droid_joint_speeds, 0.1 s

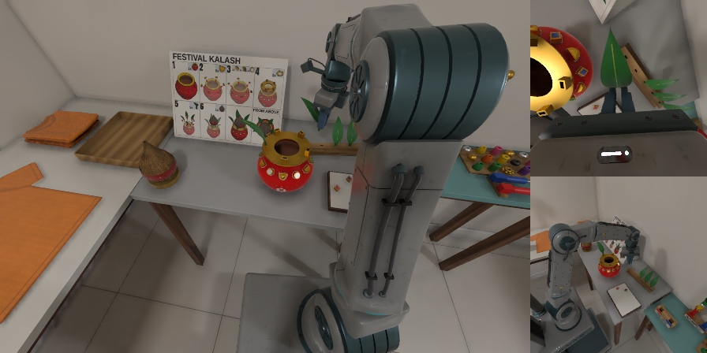R joints -17 16 -20 93 7 69 -63, 555 14 160, 6 2 -100, 85 -52 4, 9. Torso joints 311. Base. Camera 0 155 557, 64 4 -77, 6 -100 0

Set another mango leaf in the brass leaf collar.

[0.09, -0.16, 0.31, -0.10, -0.08, 0.51, -1.35, 1.00, 0.000, 0.000, 0.000, 0.00]
